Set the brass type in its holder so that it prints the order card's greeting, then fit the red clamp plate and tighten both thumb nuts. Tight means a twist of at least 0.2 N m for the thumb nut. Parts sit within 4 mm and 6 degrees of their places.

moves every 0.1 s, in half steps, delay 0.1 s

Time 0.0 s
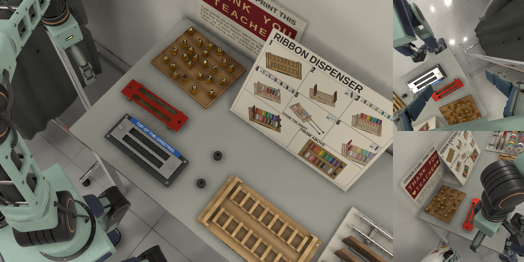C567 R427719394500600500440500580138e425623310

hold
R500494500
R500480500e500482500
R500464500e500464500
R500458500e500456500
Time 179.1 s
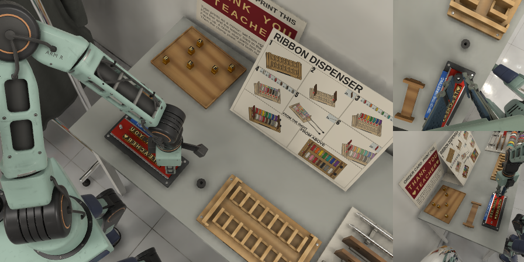C567 R489765341500600501499501400025e424637355

hold
R503500496498502500510
R503500496498502500509
hold
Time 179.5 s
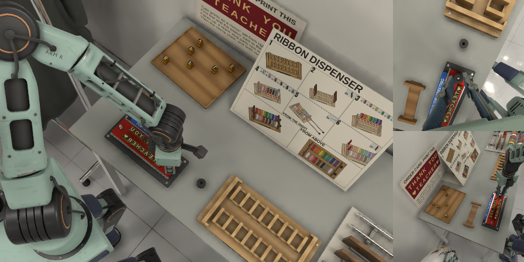C567 R489765341500600501497501400029e424637356

R500500500
R498500502500472498500e501494494
R500500500500426500500
R500500500500396500500
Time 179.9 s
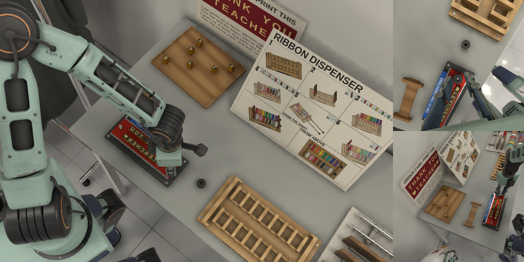C567 R489765341501600501512500401034e424637355

R500500500500386500500
R498500500500384500500
R500500500500384500500
R502498500500386500500
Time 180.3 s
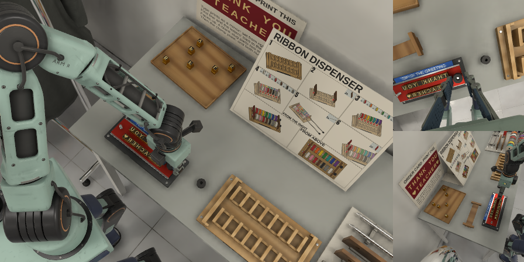C567 R489765341500600501583500444034e431630347

R500498502500386498500
R500500500500386498500
R500500500500384500500e524484467
R500500500498386500500
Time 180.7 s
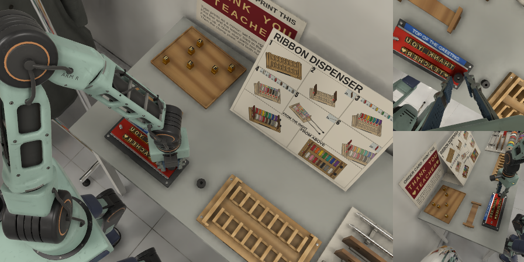C567 R489765341501600501596499528034e437624338

R500500500498386500500
R500500500500386500500
R500498500500386500500
R500498500500386500500
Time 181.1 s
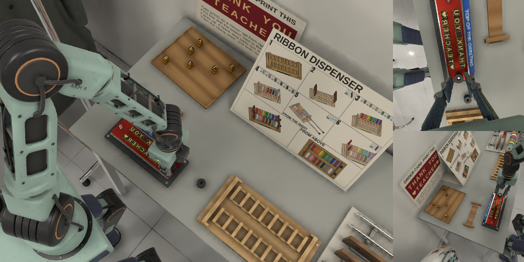C567 R489765341501600501541499591034e442621331

R498500500500384500500
R500500500500386500500
R500500500498384500500
R500500500498386500500
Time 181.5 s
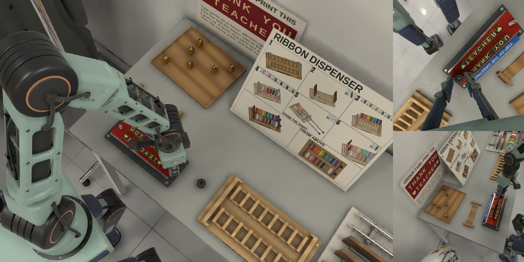C567 R489765341501600501456500590034e447619324

R500500500500386500500
R500500500500388500500e513498484
R500500500500386500500
R500500502500384500500
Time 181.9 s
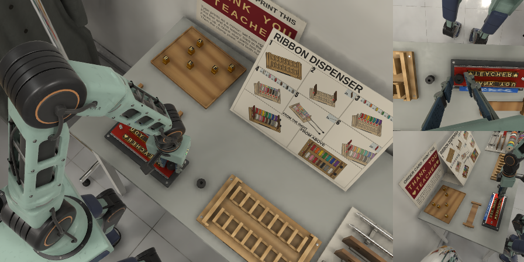C567 R489765341501600501403501525034e450619320

R500500500500384500500
R500500500500386500500
R500500500500386500500
R500500500500412500480
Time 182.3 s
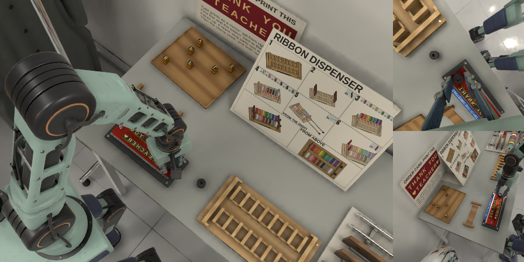C567 R489765341501600501419501442034e454618315

R500500500500456500500
hold
hold
hold
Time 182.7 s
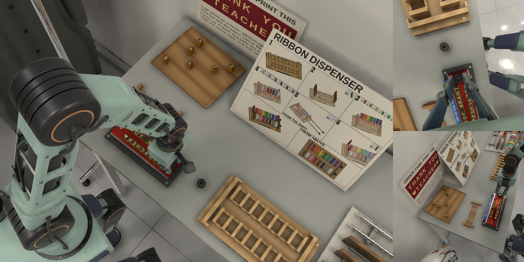C567 R489765341501600501440501420025e456618313

hold
R498500498500526500500
R498500498500570500500
R498500498500600500500
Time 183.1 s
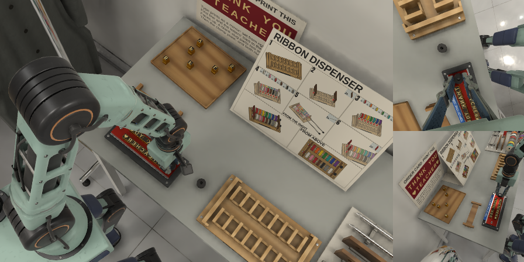C567 R489765341501600501429501430025e455618313

R498500498500608500500
R498500498500612500500e480502525
R498500498500612500500
R500500498500612502500
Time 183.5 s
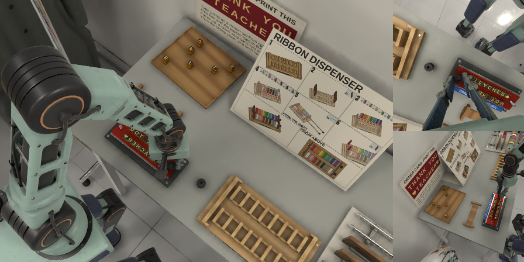C567 R489765341501600501400501503025e452618318

R500500498500610502500
R500500498500610500500
R500500498500610500500
R500500498500610500500
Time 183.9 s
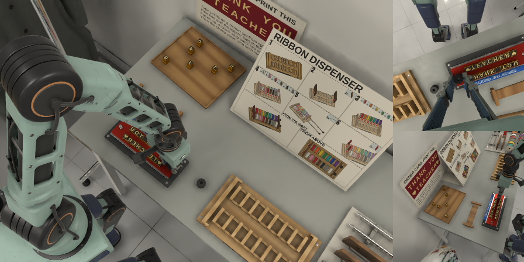C567 R489765341501600500435500576025e449619322

R500500498500608500500
R500500498502612500500
R501500496502610500500e479508529
R501500496500610500500
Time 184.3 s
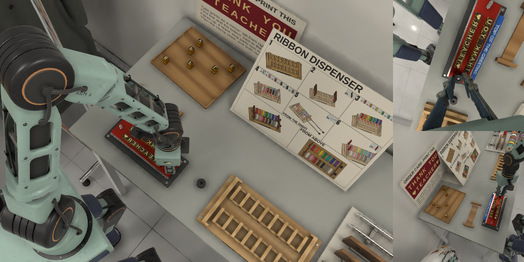C567 R489765341501600501511499599025e445620327

R501500496500610500500
R501500496500610500500
R501500496500610500500
R501500496500610500500
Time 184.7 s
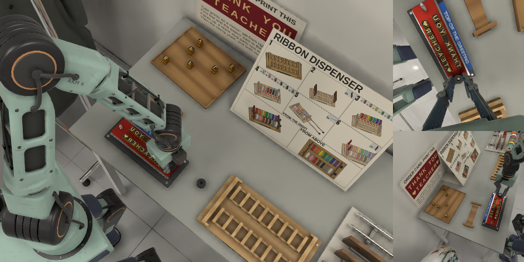C567 R489765341501600501581499559025e440622333

R501500496500608500500
R501500496500608500500
R501500496500610500500
R501500496500612502500e466530547
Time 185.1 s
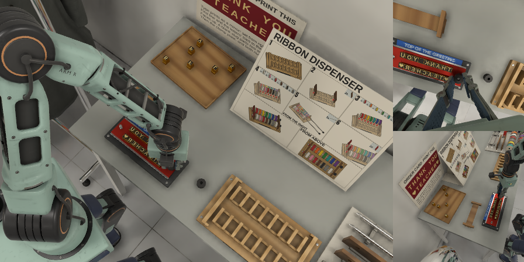C567 R489765341501600501598499481025e435625340

R501500496500612502500
R501500496498586502500
R501500496498542500500
hold
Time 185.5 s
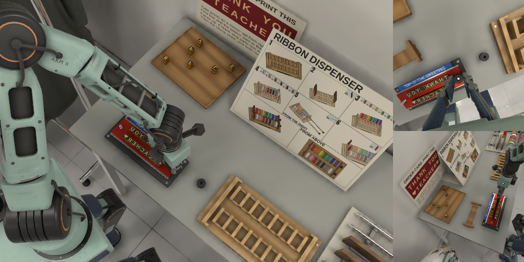C567 R489765341500600501565501424025e429631349

hold
R501500496498502500510
R501500496498502500509
hold
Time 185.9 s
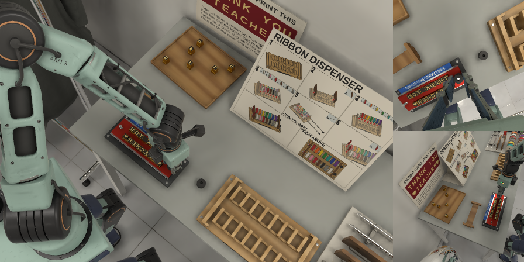C567 R489765341501600501563500423029e429631349

hold
R500498500
R500482500
R502466500500496500500
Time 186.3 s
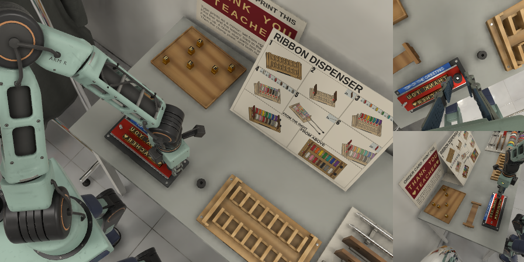C567 R489764341501600500563500422034e428632349

R506458499500470500500
R511460496500442500503
R515476492500416500503
R517496493500398500503
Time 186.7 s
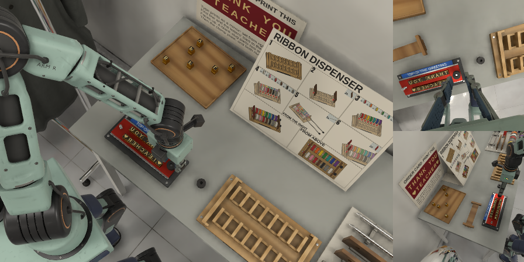C567 R491756340501600501583499444036e426626342

R520506491498390500500
R520506491498390500500
R520504491500392500500
R520504491500390500500
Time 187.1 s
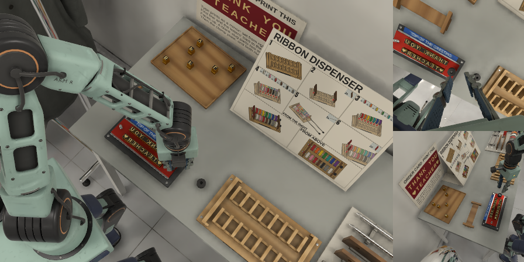C567 R495757338501600500597499523037e435622334

R520506491500392500500
R519506493500390500500
R520506491500390500500e529498483
R520506491500392500500
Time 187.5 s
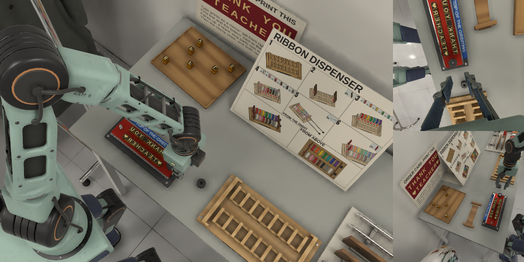C567 R499758336500600500549499587037e444620327

R520506491500390498500
R520504491500392498500
R520504491500390500500
R520506491500392500500
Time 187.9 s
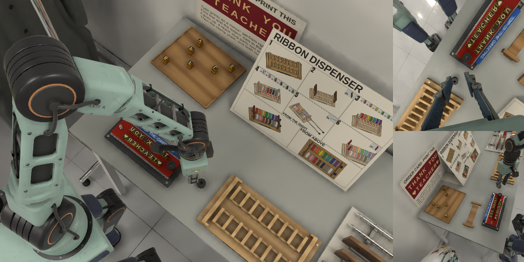C567 R504759334501600501469500595037e450620323

R520506491500390500500
R518506491500390498500
R518506491500390498500
R518506491498394500500
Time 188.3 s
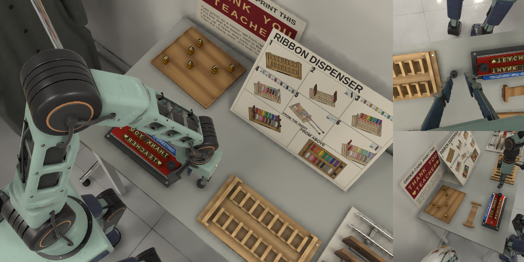C567 R508761332501600501409500541037e456620318

R517512493498408500500e526508492
R513520494500426500500e525510496
R507524497500456500500e524510500
R502524498500486498500e519510505
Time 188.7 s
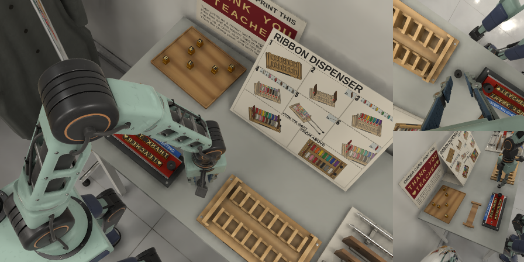C567 R511764330500600500402500479037e462622315

R500516500e511506506
R500506500500500500500e504502503
hold
hold
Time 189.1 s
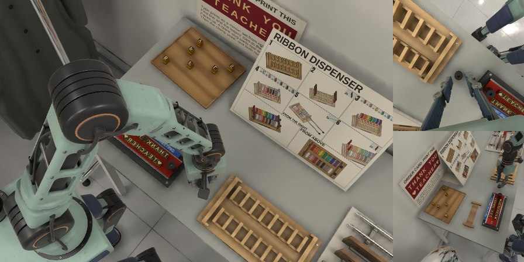C567 R511767330501600500403501476037e465623316

R500514500
R498528500
R500528500
R500518500
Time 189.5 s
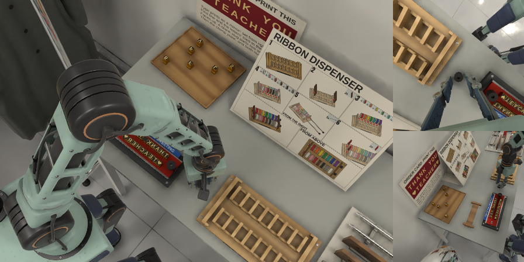C567 R511771330501600500403501476037e467625317

R500510500
R500504500500500500477
hold
R500500500
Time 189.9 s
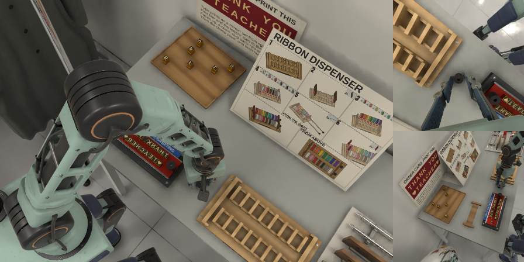C567 R511772330501600500403501476032e469626318

hold
hold
hold
R500498500
R500484500
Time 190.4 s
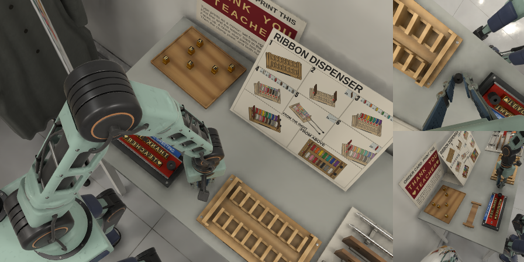C567 R511772330501600500403501476025e469626318

R498464502500498500500
R486436510500484500500
R468422521500464500500
R441446537500432500500
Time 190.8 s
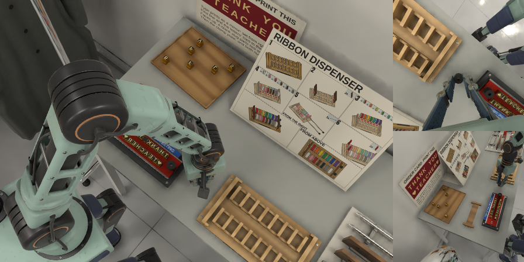C567 R510764331501600500404501471025e463622315

R420480552500406500500
R411498558498394500500
R405500559500388502500
R407498560500390502500
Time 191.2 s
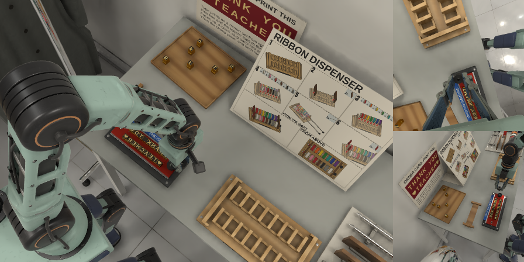C567 R495757342502600500440501420025e452616311

R409498560500392502500
R407500562500390502500
R407500560502390502500e481500515
R409500558502394502500
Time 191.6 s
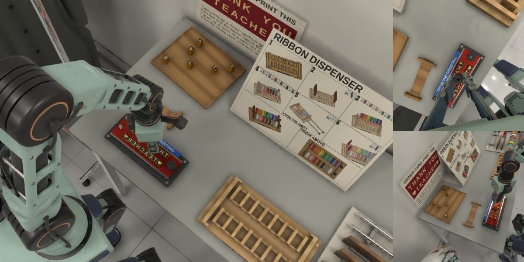C567 R474757355501600500520499402025e447615312

R412500556500398502500
R422504552500408502500
R436508542502424502500
R462516524502456502500
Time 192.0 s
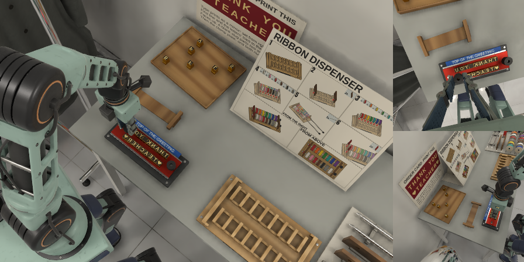C567 R456757368501600500583499444025e444616317

R482520509502482502500
R495514503
R500504500500500500500
hold
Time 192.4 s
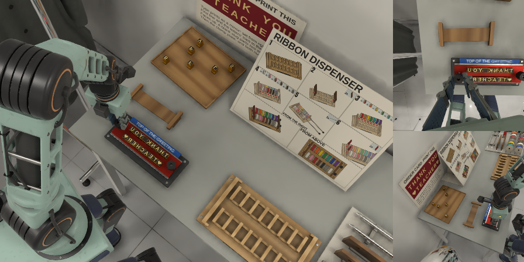C567 R450761371500600501593500463025e446618321

hold
R502502500
R502504500
R502504500
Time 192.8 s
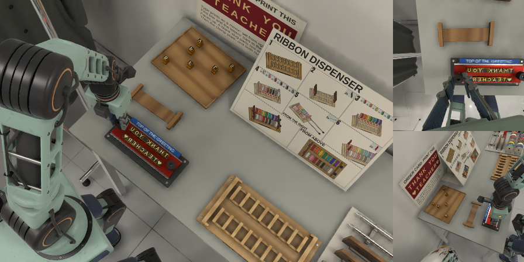C567 R450761371500600500593500462025e446618322

R500504500
R500506500
R500508500
hold
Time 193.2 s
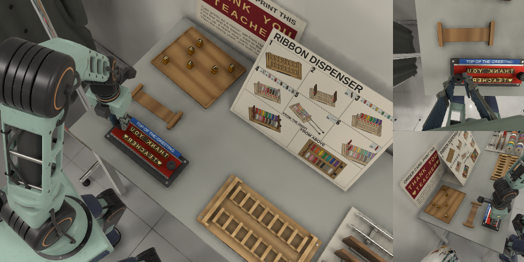C567 R451762371500600500593500462025e447619322

hold
R500500500
R500496500
hold
hold
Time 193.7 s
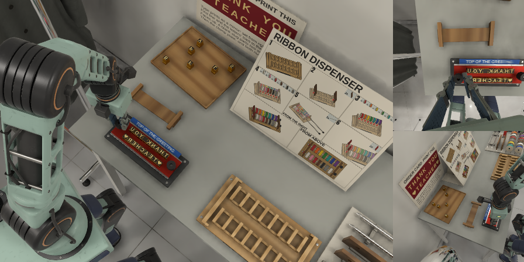C567 R451761371500600500593500462025e447618322

R500498500
hold
hold
hold
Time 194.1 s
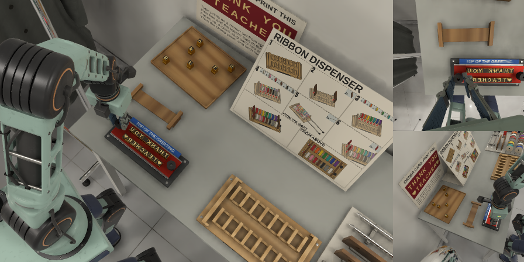C567 R450761371500600500593500462025e446618322

R500502500
hold
R500502500
R500502500
R500506500
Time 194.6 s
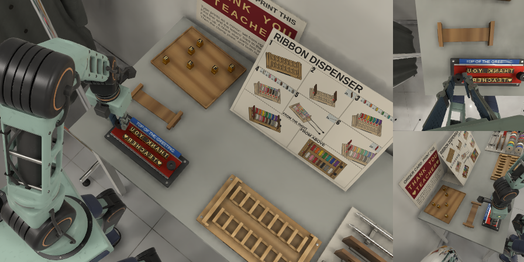C567 R450761371500600500593500462025e447618322

R500508500
hold
hold
hold
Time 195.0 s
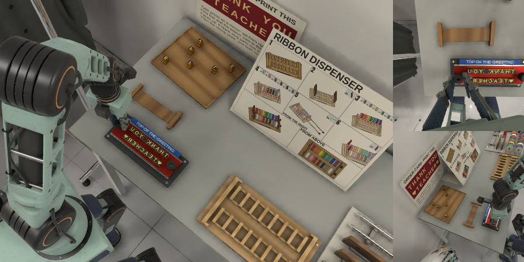C567 R451762371500600500593500462025e447619323

hold
R498506498
R498510498
R500510498
R500508498500508500500
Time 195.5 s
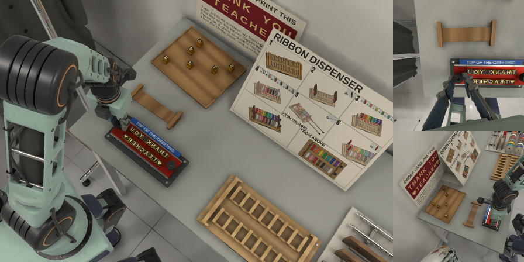C567 R450764371501600501593500462025e447619324

R498504498500548500500
R498504498500590500500
R498504498500610500500
R499504496500614500500
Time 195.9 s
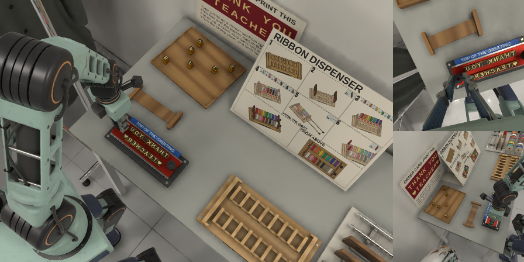C567 R450764372501600501567500426025e445619325

R501504496500614500500
R501504496500616502500e470500511
R501504496500616502500
R501504496500614500500
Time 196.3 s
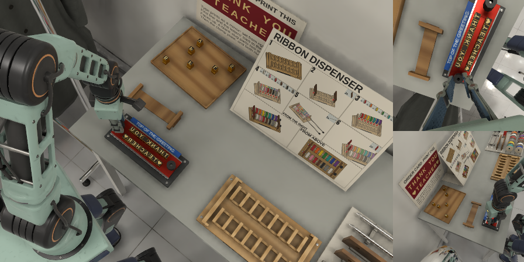C567 R450764372501600501488501401025e439619327

R501504496500616500500
R501504496500616500500
R501504496500616500500
R501504496500616500500
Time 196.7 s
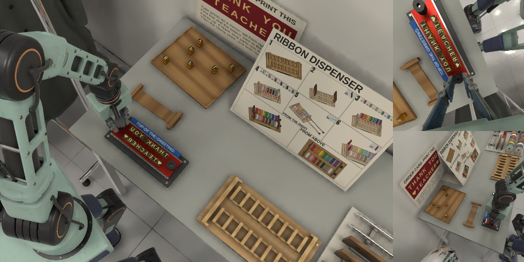C567 R450764372501600501417501444025e434619328

R501504496500614500500
R501504496500616500500
R501504496500616502500
R501504496500616502500e469506513
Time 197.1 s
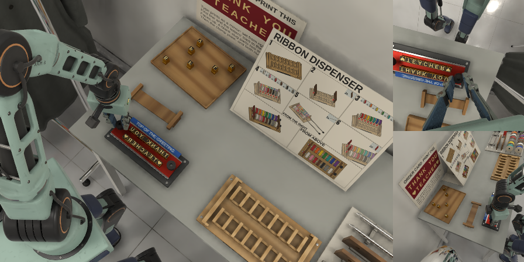C567 R450764372501600501403501526025e429619330

R501504496500616500500
R501504496500614500500
R501504496500614500500
R501504496500614500500
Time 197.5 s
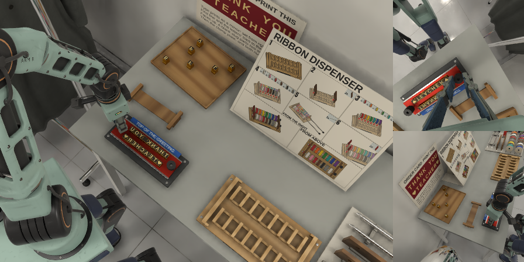C567 R450764372501600501456500590025e423620332

R501504496500616500500
R501504496500616500500
R501504496500616500500e457514515
R501504496500616500500
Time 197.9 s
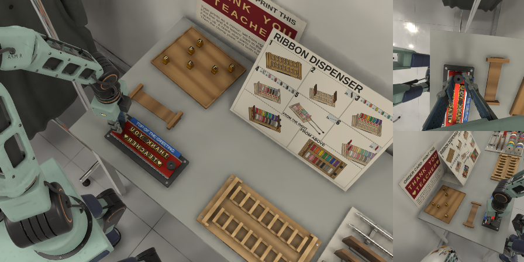C567 R450764372501600501539499592025e416622334

R501504496500616500500
R501504496500616500500
R501504496500616500500
R501504496500616500500e446528519
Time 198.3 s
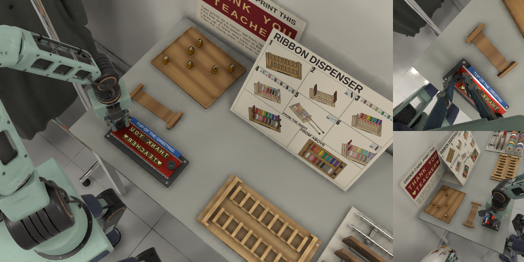C567 R450764372500600501595500530025e407625337

R501504496500614500500
R501504496498616500500
R503504496498616500500
R503504496500606500500
